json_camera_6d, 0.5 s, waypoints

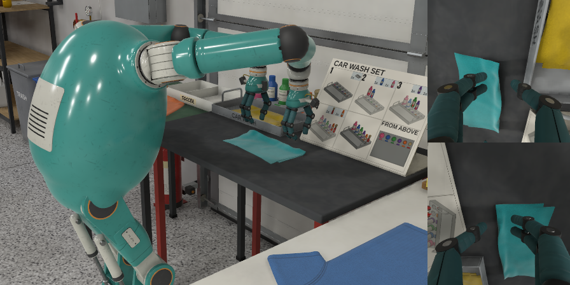R 272 -33 1831, 5 93 37, -79 27 -55, 40, tips 0 -29 145, 12 29 146, -12 28 147. L 145 -88 1983, -3 95 31, 79 -17 59, 40, tips 0 29 146, 12 -28 147, -12 -28 147. Base. Camera 1468, -1 -94 -34
{"right": {"position": [0.272, -0.033, 1.831], "rotation": [0.612, 0.263, -0.746, -0.789, 0.268, -0.553], "gripper": 0.040, "thumb": [0.000, -0.029, 0.145], "index": [0.012, 0.029, 0.146], "middle": [-0.012, 0.028, 0.147]}, "left": {"position": [0.145, -0.088, 1.983], "rotation": [-0.616, -0.258, 0.744, 0.787, -0.168, 0.593], "gripper": 0.040, "thumb": [0.000, 0.029, 0.146], "index": [0.012, -0.028, 0.147], "middle": [-0.012, -0.028, 0.147]}, "base": [0.000, 0.000, 0.000]}

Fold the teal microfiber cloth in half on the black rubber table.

{"right": {"position": [0.268, -0.042, 1.825], "rotation": [0.611, 0.263, -0.746, -0.791, 0.212, -0.574], "gripper": 0.040, "thumb": [0.000, -0.029, 0.145], "index": [0.012, 0.028, 0.146], "middle": [-0.012, 0.028, 0.147]}, "left": {"position": [0.145, -0.097, 1.979], "rotation": [-0.615, -0.259, 0.745, 0.788, -0.166, 0.593], "gripper": 0.041, "thumb": [0.000, 0.030, 0.146], "index": [0.012, -0.027, 0.147], "middle": [-0.012, -0.027, 0.147]}, "base": [0.000, 0.000, 0.000]}
